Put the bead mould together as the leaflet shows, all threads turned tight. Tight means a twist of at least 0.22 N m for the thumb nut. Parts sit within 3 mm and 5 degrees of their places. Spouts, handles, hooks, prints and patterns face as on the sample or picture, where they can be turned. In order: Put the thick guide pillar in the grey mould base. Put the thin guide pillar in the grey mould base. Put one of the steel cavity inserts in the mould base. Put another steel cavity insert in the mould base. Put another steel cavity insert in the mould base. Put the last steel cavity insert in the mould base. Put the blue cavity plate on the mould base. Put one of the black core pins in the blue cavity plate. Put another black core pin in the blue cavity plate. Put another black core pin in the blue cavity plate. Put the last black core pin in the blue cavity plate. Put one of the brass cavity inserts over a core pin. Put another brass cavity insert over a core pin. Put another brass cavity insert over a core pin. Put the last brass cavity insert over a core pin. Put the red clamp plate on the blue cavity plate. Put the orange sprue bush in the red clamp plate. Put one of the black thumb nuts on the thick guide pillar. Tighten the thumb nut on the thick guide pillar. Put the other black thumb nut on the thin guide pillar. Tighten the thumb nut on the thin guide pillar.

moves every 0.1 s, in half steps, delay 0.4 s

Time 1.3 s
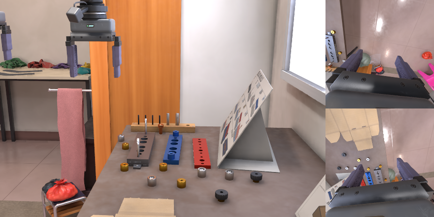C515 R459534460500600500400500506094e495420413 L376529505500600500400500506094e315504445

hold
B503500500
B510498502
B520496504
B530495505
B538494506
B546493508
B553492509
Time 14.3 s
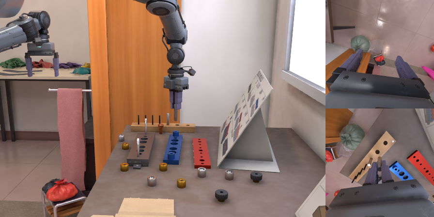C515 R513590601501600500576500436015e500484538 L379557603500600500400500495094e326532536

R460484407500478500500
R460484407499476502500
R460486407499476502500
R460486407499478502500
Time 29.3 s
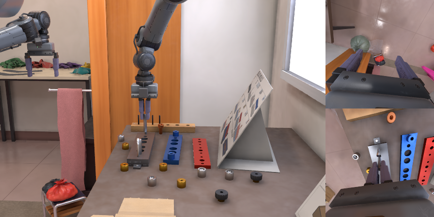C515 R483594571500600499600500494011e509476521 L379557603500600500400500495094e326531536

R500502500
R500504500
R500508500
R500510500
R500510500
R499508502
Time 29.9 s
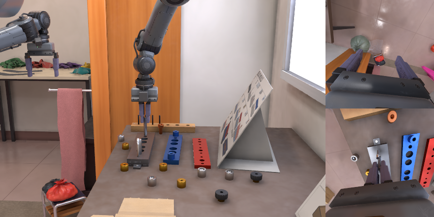C515 R483596571500600499600500494011e508477522 L379557603500600500400500495094e326531536

R500512500
R500514500
R500516500
R500518500
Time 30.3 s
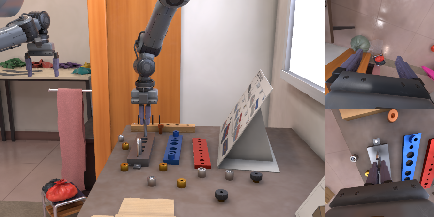C515 R483598571500600499600500494011e508478522 L379557603500600500400500495094e326531536

R499520497
R501522496
R499522494
R499522494
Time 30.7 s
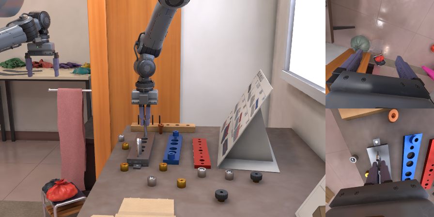C515 R483599571500600499600500494011e508479523 L380557603500600500400500495094e326531536

R499522494
R501522496500500500500
hold
hold
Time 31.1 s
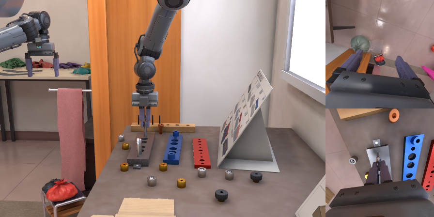C515 R483601571500600500600500494011e507480523 L380557603500600500400500495094e326531536

hold
R501506496
R501500496
R499498497
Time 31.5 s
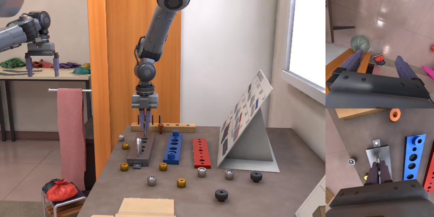C515 R483602571500600500600500494011e507481523 L380557603500600500400500495094e326531536

hold
R499498497
hold
R500500500500500500500
hold
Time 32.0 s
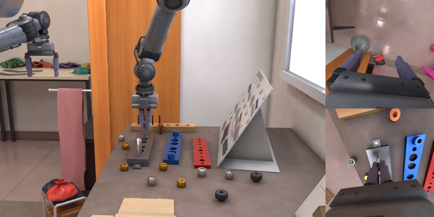C515 R483602571500600500600500494011e507481523 L379557603500600500400500495094e326531536

hold
hold
R500500500500500500511
hold
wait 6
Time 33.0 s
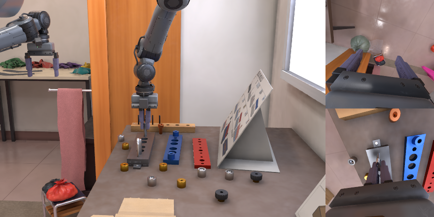C515 R483602571500600500600500494022e507481523 L379557603500600500400500495094e326531536

R499486497
R499470497498500499518
R498454499
R490448501
R468462505
R443486511
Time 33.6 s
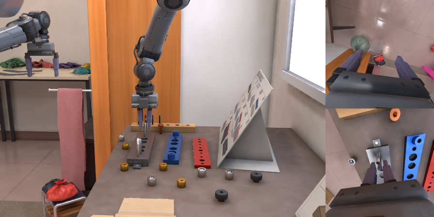C515 R483601571500600500600500494022e507480523 L379557603500600500400500495094e326531536

R426518514
R425544513
R434560510499500502500
R445566507
